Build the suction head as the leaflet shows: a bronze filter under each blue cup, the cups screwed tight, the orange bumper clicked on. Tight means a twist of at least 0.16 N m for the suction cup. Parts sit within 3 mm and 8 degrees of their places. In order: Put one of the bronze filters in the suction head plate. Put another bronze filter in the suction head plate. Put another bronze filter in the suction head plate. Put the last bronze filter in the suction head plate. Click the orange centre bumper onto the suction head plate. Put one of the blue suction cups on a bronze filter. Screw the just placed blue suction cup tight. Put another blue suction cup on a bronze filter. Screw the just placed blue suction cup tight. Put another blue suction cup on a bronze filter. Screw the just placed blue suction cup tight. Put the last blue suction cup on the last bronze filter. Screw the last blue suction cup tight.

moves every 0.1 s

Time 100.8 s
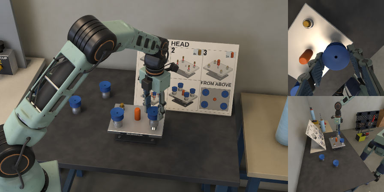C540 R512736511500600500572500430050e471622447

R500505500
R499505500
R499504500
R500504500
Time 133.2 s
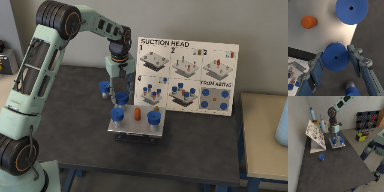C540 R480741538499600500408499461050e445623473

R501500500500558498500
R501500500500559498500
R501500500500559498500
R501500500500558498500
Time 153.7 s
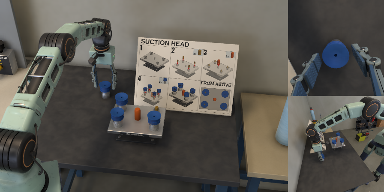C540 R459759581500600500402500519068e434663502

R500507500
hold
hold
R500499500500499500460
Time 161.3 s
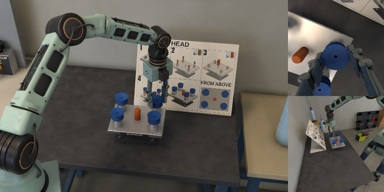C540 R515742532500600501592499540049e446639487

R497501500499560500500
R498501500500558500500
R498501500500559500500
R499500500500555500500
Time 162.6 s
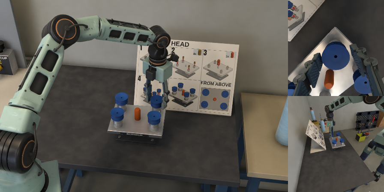C540 R514742532500600500578500437062e441645492

R500501500500463500500
R500501500500447500500
R500500500500442500500
R500499500500441501500
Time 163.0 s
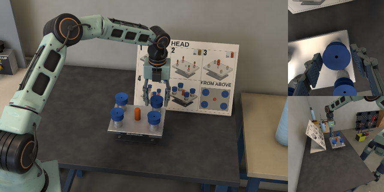C540 R514742532500600500600500503062e444641489

R500500500500441501500
R500500500500442500500
R500500500500442500500
R500500500500442501500
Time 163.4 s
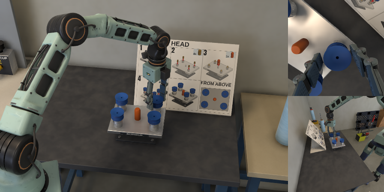C540 R514742532500600500569500573062e448638485

R500500500500441501500
R500500500500442501500
R500500500500442500500
R500500500500442500500
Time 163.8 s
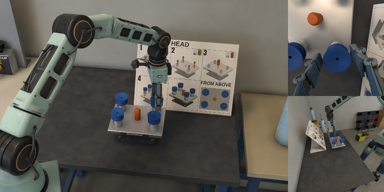C540 R514742532500600500475500597062e454635480

R499500500500441501500
R500500500499441501500
R500500500500441501500
R500500500500442501500
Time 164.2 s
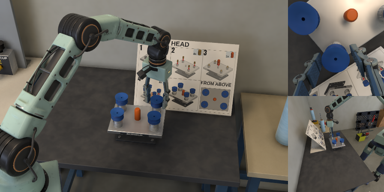C540 R514742532500600500413500550062e459634476

R500501500500442500500
R500501501500442500500
R500500500500441501500e509500492
R500500500500442501500
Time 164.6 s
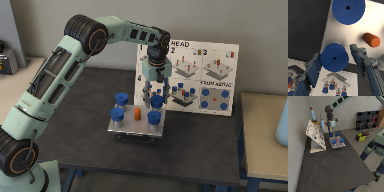C540 R514742532500600500411500454062e463634472

R499500500500441501500
R500500500500442501500
R500500500500442500500
R500501500500442500500
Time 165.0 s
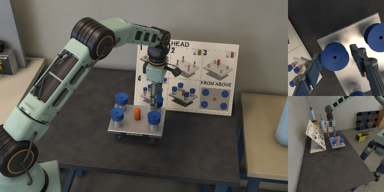C540 R515742532500600500470500405062e468635468

R499500500500441501500
R500500500500442501500
R500500500500442501500
R500500500500455501460
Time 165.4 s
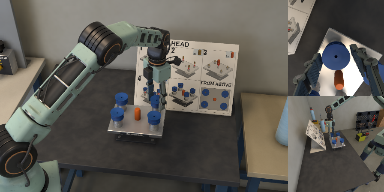C540 R514742532500600500565500424062e474636464

R500500500500479500460
R500500500501495500460
R500500500501500500460
R499500501500500500490
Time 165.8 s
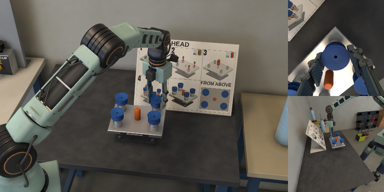C540 R515742532500600500578500438050e475636462

R499500501500500500490
R499500501500514500490
R499501501500538500500
R499501501500554500500
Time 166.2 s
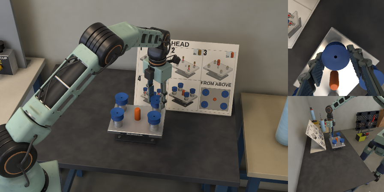C540 R515742532500600500559500419049e473636464

R499500501500558500500
R499500500500558499500
R500500500500558499500
R500500499500558499500
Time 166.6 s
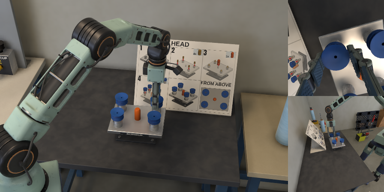C540 R514742533500600500474500403049e468635468

R500500498500559499500
R500500498500558499500
R500500497500559499500
R499500497500559499500
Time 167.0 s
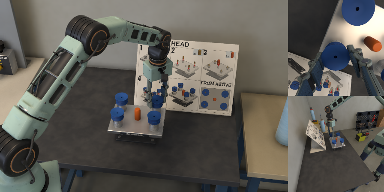C540 R515742533499600501408500460049e463634473

R499500496499558499500
R498500496499559499500
R498500496499559499500
R498500496499559499500
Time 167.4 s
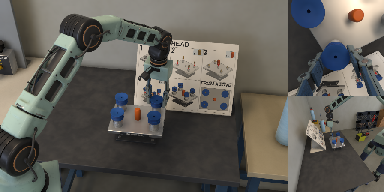C540 R515742533499600501412499547049e458635477

R497500496498559499500
R497500496498559499500
R496500497498558499500
R496499497498559500500
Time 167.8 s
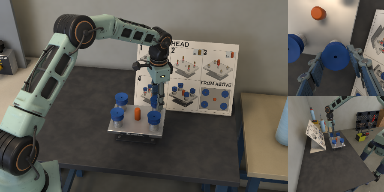C540 R515742533500600502482499598049e453636481

R496499498498558500500
R496499498498558500500
R496499499499558500500
R496499499499559500500
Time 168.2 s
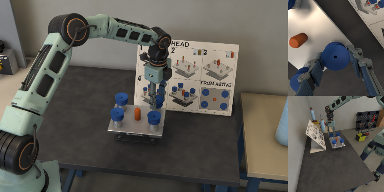C540 R515743532500600501557499582049e448638486

R497499500499558500500
R497499500499558500500
R498499500500558500500
R498499501500559500500
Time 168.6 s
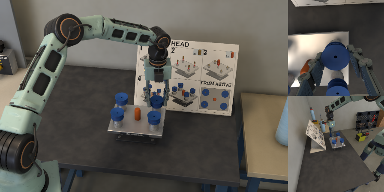C540 R515743532500600500600500496049e444642490

R499499501500559500500
R499498501500545499500
R500498501500521499500
R500498500
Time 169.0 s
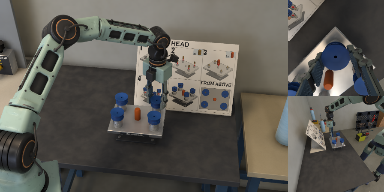C540 R514743532500600500578500438049e441645493

hold
R500498500500500500500
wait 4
R500497500
R500496500
hold
hold
R500499500
hold
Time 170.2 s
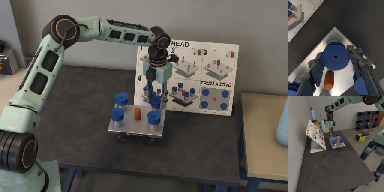C540 R514743532500600500578500437049e441645493

hold
hold
R500499500500500500514
R500499500500500500512
R499500499
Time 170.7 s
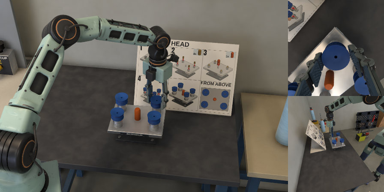C540 R514742533500600500578500437060e441645493

hold
R500500500500491500500
R501498500500468500500
R501498500500449500500
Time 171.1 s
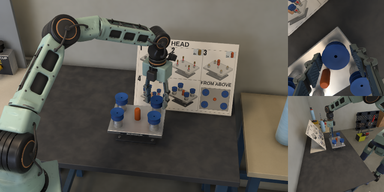C540 R514742532500600500585500448061e442644492

R500499500500442500500
R500500500500441501500
R500500500499442501500
R500500500500441500500
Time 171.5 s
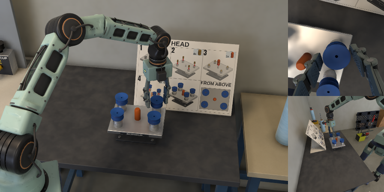C540 R514742532500600500595500532061e446640487

R500500500500442501500
R500500500500442501500
R500500500500442501500
R499500500500441501500
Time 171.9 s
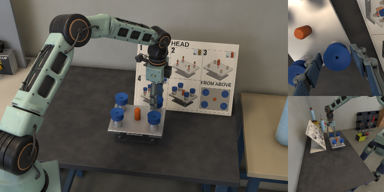C540 R514742532500600500523500597061e451637483

R500500500500442500500
R500501500500442500500
R500500500500442501500
R500499500500442501500
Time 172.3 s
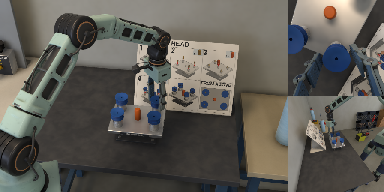C540 R514742532500600500439500579061e456635478

R500500500500441501500
R499501500500442501500
R500500500500442500500
R500500500500442500500
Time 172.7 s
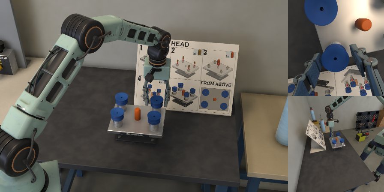C540 R515742532500600500400500501061e461634474

R499500501500441501500
R500500500500441501500
R500500500500441500500
R500500500500441500500
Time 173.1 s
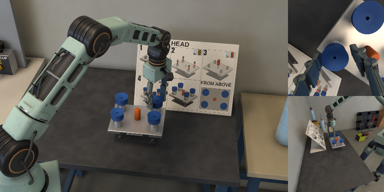C540 R514742532500600500437500422061e466634469

R500500500500442501500
R500501500500443501500
R500501500500442500500
R499500500500441500500
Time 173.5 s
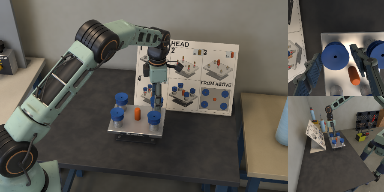C540 R514742532500600500521500402061e471635465

R500500500500441501500
R500500500500451501460
R500500500500474500460
R499500500500493500460
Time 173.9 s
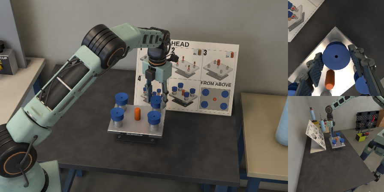C540 R515742532500600500578500437050e475637462

R499500501500500501460
R499500501500501500490
R499500501501500500490
R499500501501509500490
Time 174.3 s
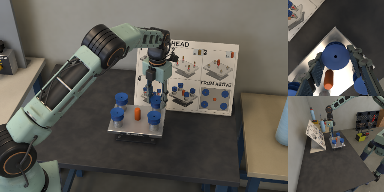C540 R515742532500600500578500438049e475637462

R499500501500532500500
R499500501500550500500
R499500501500557500500
R500500500500558500500
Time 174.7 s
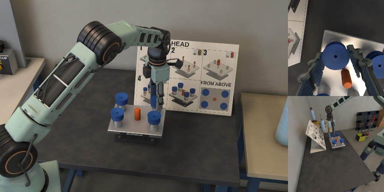C540 R514742532500600500524500403049e472636465

R500500500500557499500
R500500499500558499500
R500500499500557499500
R500500498500557499500
